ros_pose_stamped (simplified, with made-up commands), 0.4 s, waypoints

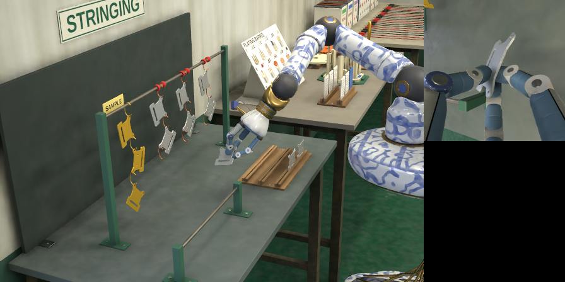R 526 290 146, 51 41 -76, -43 -64 -64, 0, tips 0 -12 145, 6 2 146, -5 2 146. Base. Camera -129 1777 855, 40 -83 -38, -91 -42 -4
pose: {position: {x: 0.5263, y: 0.2898, z: 0.1464}, orientation: {x: -0.886, y: 0.306, z: -0.188, w: 0.294}}
gripper: {position: 0.0000}
thumb: {thumb_x: 0.0000, thumb_y: -0.0119, thumb_z: 0.1451}
index: {index_x: 0.0057, index_y: 0.0019, index_z: 0.1462}
middle: {middle_x: -0.0049, middle_y: 0.0019, middle_z: 0.1464}
base: {forward: 0.0000, left: 0.0000, turn_left: 0.000}

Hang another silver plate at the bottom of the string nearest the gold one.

pose: {position: {x: 0.5632, y: 0.3290, z: 0.1464}, orientation: {x: -0.849, y: 0.132, z: -0.203, w: 0.470}}
gripper: {position: 0.0032}
thumb: {thumb_x: 0.0000, thumb_y: -0.0021, thumb_z: 0.1400}
index: {index_x: -0.0112, index_y: -0.0062, index_z: 0.1349}
middle: {middle_x: 0.0125, middle_y: -0.0070, middle_z: 0.1343}
base: {forward: 0.0000, left: -0.0001, turn_left: 0.000}
